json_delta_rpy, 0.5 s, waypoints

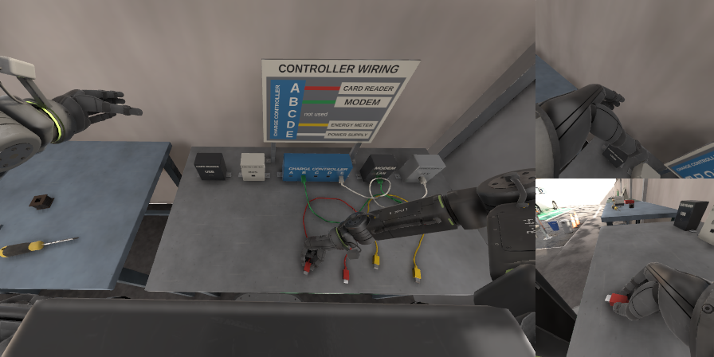R 250 -123 15, -61 25 -76, 44 90 -6, 4, tips 13 26 104, 13 50 105, 6 37 55, -8 34 49, -18 34 44. L 468 294 432, 62 -64 -45, -67 -73 11, 81, tips 13 10 103, 18 -89 104, 3 -89 105, -11 -90 102, -24 -88 86. Base. Camera 125 2 664, 57 1 -82, 2 -100 0

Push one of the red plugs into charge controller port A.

{"right": {"position": {"x": 12.7, "y": -2.2, "z": 23.6}, "rotation": {"roll": -0.7, "pitch": 0.0, "yaw": -8.2}, "grip": 0.00, "thumb": {"thumb_x": 3.0, "thumb_y": 25.0, "thumb_z": -11.0}, "index": {"index_x": 5.0, "index_y": -24.1, "index_z": -11.0}, "middle": {"middle_x": -0.6, "middle_y": 1.0, "middle_z": -1.3}, "ring": {"ring_x": -1.0, "ring_y": 1.5, "ring_z": -1.4}, "little": {"little_x": 0.1, "little_y": 1.0, "little_z": -0.6}}, "left": {"position": {"x": 0.1, "y": 0.0, "z": 0.0}}}
